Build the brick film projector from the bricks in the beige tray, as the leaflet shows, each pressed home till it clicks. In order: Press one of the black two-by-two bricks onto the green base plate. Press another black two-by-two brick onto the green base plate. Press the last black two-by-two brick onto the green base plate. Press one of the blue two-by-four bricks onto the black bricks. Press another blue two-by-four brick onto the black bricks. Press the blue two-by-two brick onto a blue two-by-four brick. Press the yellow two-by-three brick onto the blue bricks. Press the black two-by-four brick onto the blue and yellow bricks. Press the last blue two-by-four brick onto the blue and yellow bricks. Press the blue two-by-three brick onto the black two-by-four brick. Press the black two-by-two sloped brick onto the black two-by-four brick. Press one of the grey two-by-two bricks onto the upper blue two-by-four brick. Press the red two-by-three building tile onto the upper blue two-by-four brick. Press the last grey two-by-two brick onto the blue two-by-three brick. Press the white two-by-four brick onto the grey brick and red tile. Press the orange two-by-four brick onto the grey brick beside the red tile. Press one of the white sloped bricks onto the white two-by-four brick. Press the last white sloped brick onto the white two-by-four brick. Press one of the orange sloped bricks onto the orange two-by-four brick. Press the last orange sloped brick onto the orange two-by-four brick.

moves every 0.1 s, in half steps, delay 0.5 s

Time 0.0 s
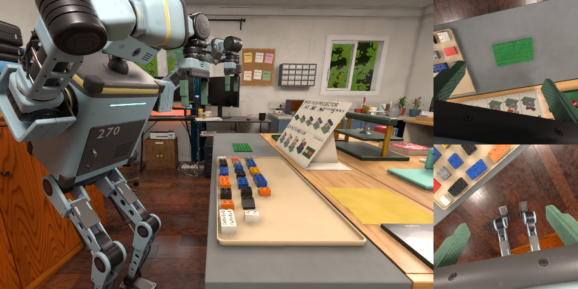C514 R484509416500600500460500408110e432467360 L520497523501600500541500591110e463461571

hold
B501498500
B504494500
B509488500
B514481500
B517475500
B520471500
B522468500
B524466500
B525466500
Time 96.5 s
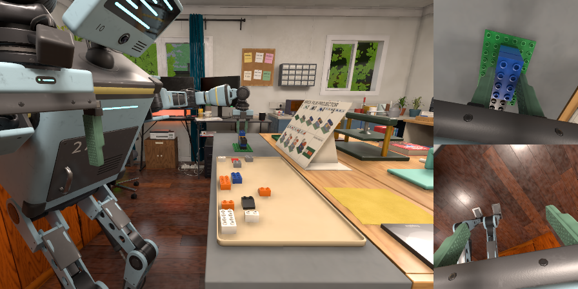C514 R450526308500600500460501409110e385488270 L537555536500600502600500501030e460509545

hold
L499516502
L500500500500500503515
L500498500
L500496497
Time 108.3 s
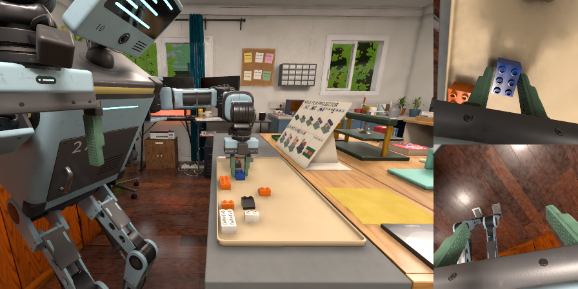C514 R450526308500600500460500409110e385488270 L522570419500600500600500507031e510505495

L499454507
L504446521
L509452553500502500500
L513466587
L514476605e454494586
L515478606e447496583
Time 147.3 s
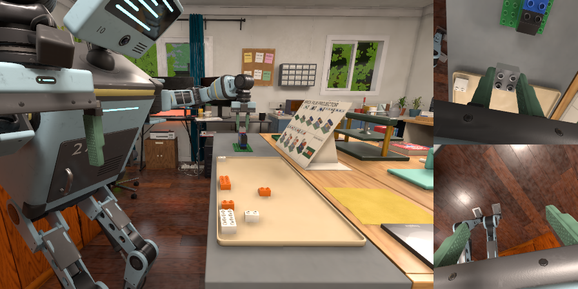C514 R450526308500600500460501409110e385490270 L533542500500600499600500500030e470506540

L504506524
L503504510
hold
hold
hold
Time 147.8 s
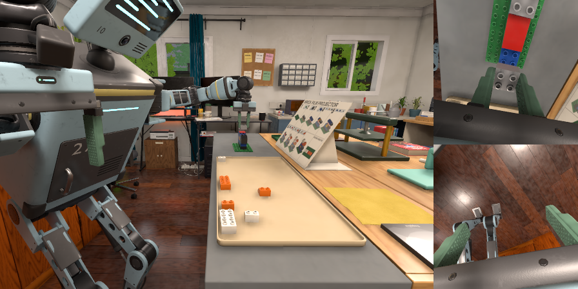C514 R450526308500600500460501409110e385490270 L537543519500600500600500500030e466506543

hold
hold
hold
L498500499
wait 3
L500510500
L502520501
L502522501
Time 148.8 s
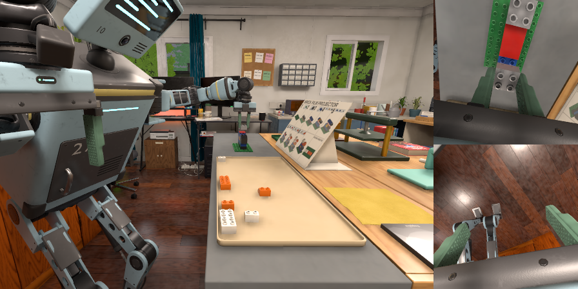C514 R450526308500600500460500409110e385490270 L537544520499600500600501501030e465506543

L500518503
L499514502
L500512500
L500510500
L500508500
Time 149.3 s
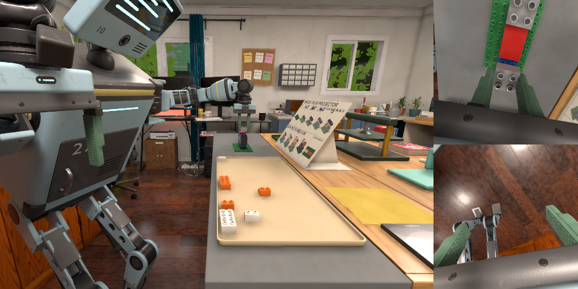C514 R450526308500600500460500409110e385490270 L537547520499600500600501501030e465506543

L500506500
hold
hold
L500502500498500499500
L500498500
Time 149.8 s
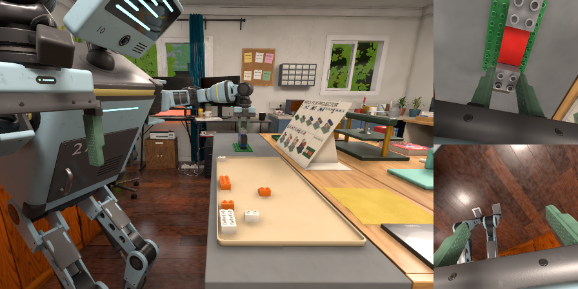C514 R450526308500600500460501409110e385490270 L537550520500600500600500501030e464506543

hold
L500498503
L500502503
L500506500
L500506500
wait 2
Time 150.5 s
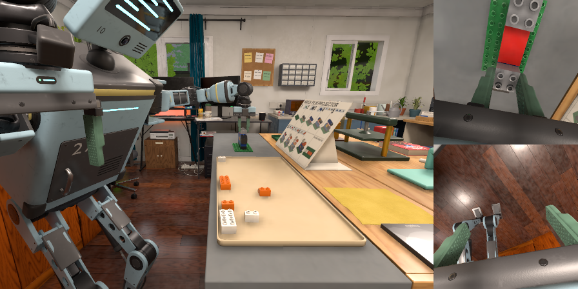C514 R450526308500600500460500409110e385490270 L537550520500600500600500501030e464506543

L500512500
L499520502
L500524503
L500526503
hold
hold
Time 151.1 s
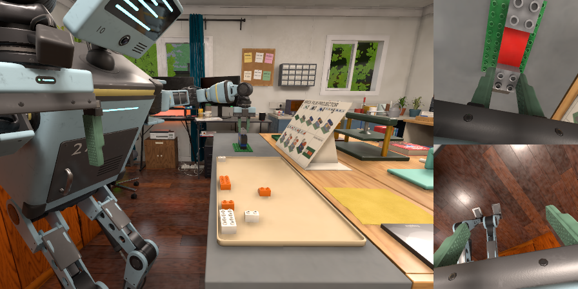C514 R450526308500600500460501409110e385490270 L537550520500600500600500501030e464506543

L499514502
L500502500499500502515
L500500500
L501498498500500500500
hold
L500498500
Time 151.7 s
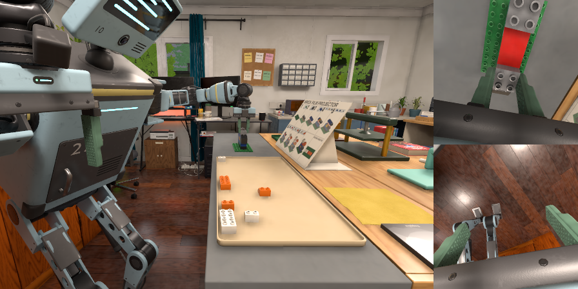C514 R450526308500600501460501409110e385490270 L537551520501600500600499501030e464506543

hold
hold
hold
L500484500
L500470497
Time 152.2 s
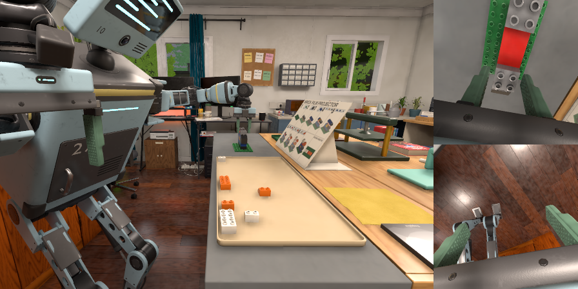C514 R450526308500600500460501409110e385490270 L537551520500600500600500501045e464506543

L496462479500498500500
L494462457
L487478426
L483496402
L480506393
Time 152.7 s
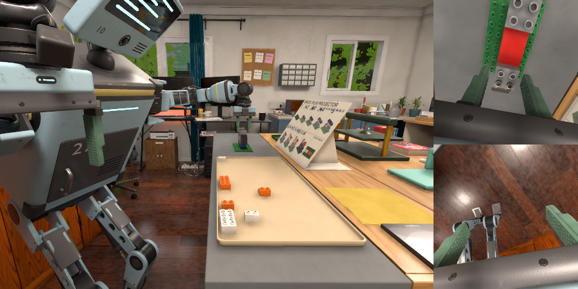C514 R450526308500600500460500409110e385490270 L537547520500600500600500501045e464506543

L482510391
L482512391500498500500
L482512391
L482512391e554504464
L480512393499500502500e558504456
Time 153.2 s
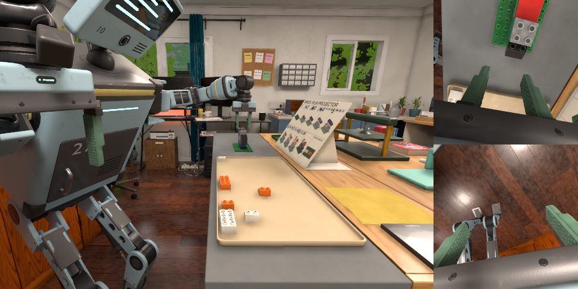C514 R450526308500600500460500409110e385490270 L533543499500600500600500502045e470506540

L480512390e562504447
L480512390e562506444
L482512391500498500500
L480512393
L482510394
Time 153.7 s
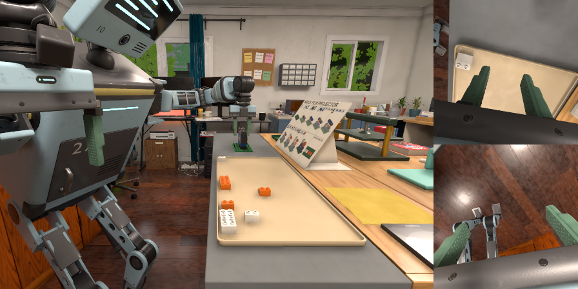C514 R451526308500600500460500409110e385489270 L528546470500600500600500503045e485508531

L483512392
L482514391
L482512391e542502408
L480512390
L482512391498498499500
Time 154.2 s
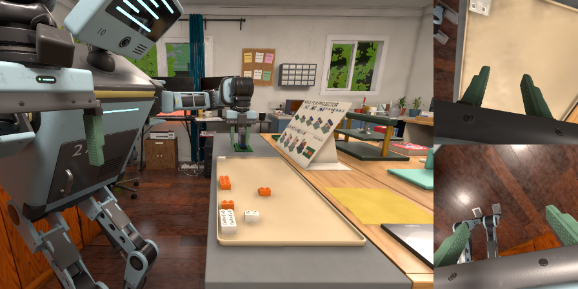C514 R450526308500600500460500409110e386490270 L523550437500600500600500504045e502510512

L480514393
L482512391
L482512391e508500397
L482512391e501496399
L483510392
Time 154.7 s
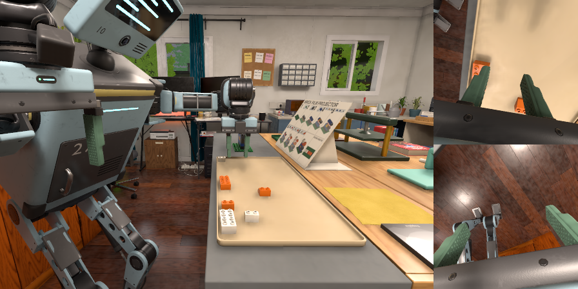C514 R450526308500600500460500409110e386490270 L518553410500600500600500504045e513512486

L482512391500498500500
L480512393
L482514397
L487516413498500499500
L489518433
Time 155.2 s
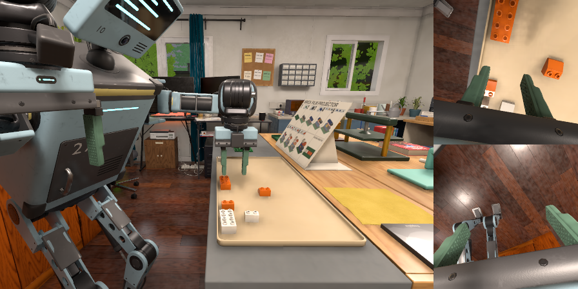C514 R450526308500600500460500409110e385490270 L513556380500600500600500505045e514512456

L493516454498498499500
L497514472e489498476
L500508487
hold
hold
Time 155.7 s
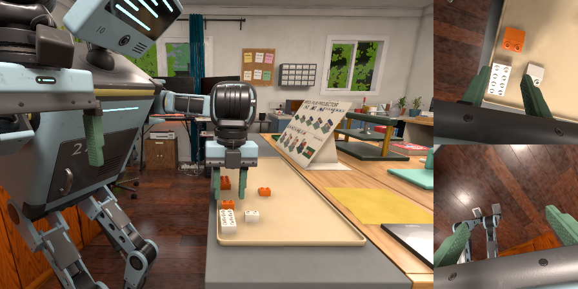C514 R450526308500600500460500409110e385490270 L508561354499600501600501506045e507513431

hold
L498512499
L497524500
L497530500
L500528500
L500520500
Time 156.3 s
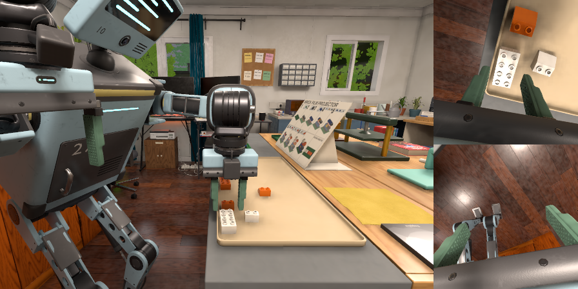C514 R450526308500600500460500409110e385490270 L508562351500600500600500507045e506513428

L500510500500502500500
L500504500
hold
hold
L500500500500500500460
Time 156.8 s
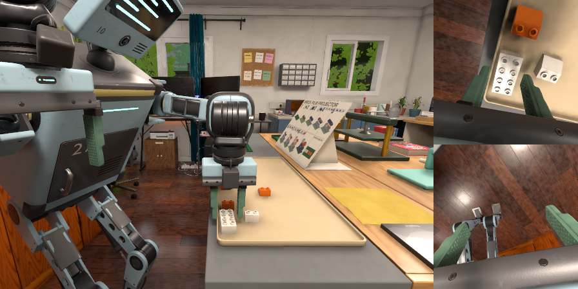C514 R451526308500600500460500409110e385490270 L508568351500600500600500507045e505517428

L500500500500500500460
L500500500500500500463
hold
hold
hold
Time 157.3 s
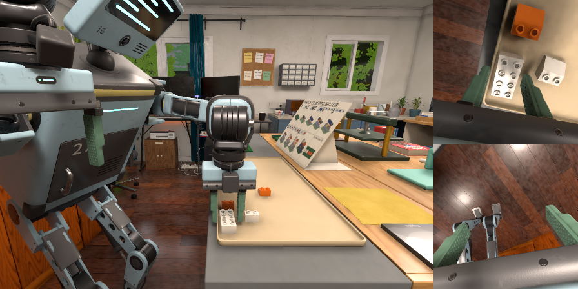C514 R450526308500600500460500409110e385490270 L508569351500600500600500506044e505517428

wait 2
L500488500
L499472502
L501454508
L503444522
L510454559e526476554
L516472592e536486590
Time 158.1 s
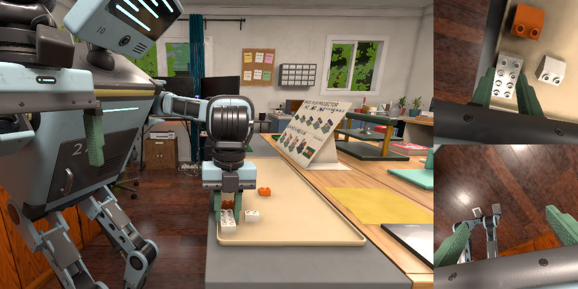C514 R451526308500600500460500409110e385490270 L508568351500600500600500506030e505517428

L517482608
L517484610502502501500
L516486612
L517486610
L517488610e504494605
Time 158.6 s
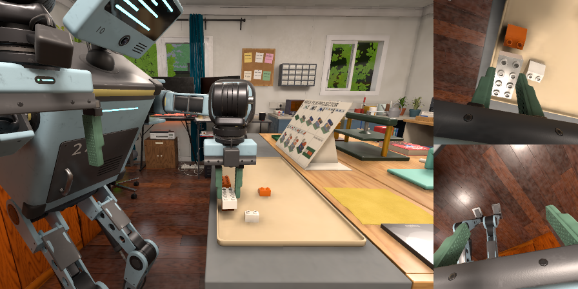C514 R450526308500600501460501409110e385490270 L510557363501600500600499506030e511511440

L516488612e496492612
L516486612502502501500
L517486610
L518486609
L517486610
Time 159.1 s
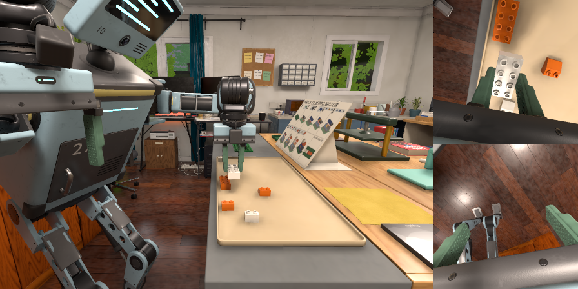C514 R450526308500600501460501409110e385490270 L514553393500600500600500505030e515511469

L515486609
L517484608e454486594
L517486608
L517486608500502500500
L517486608
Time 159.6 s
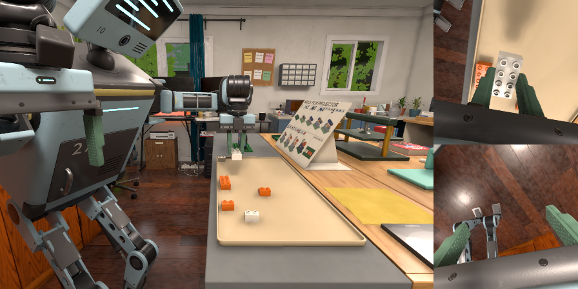C514 R451526308500600501460501409110e385490270 L519549423500600500600500504030e509510497

L517484608
L517484610
L518486609
L518488609
L518488609
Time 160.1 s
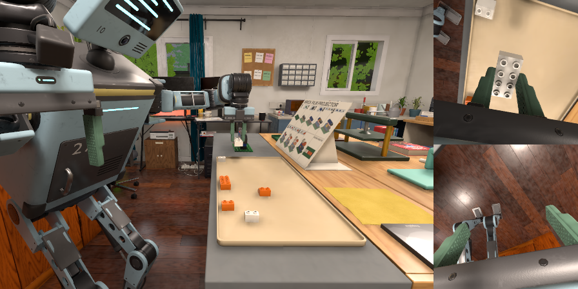C514 R450526308500600501460501409110e385490270 L523545452500600500600500503030e494508522

L518490609
L517494610502502501500
L515500609
L517502608
L518502609
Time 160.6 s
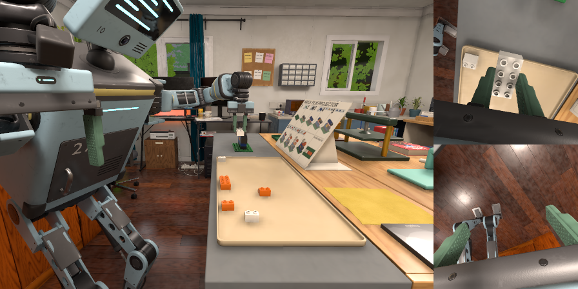C514 R450526308500600501460501409110e385490270 L528541483500600500600500503030e477507536

L518502609501500498500e473504514
L518500606
L516500599
L512506581
L512508563501502498500
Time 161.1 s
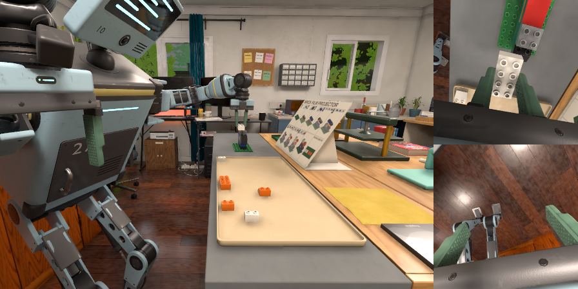C514 R450526308500600500460501409110e385490270 L533541516499600501600501502030e465505543

L508508542
L504506524
L501504511
hold
hold
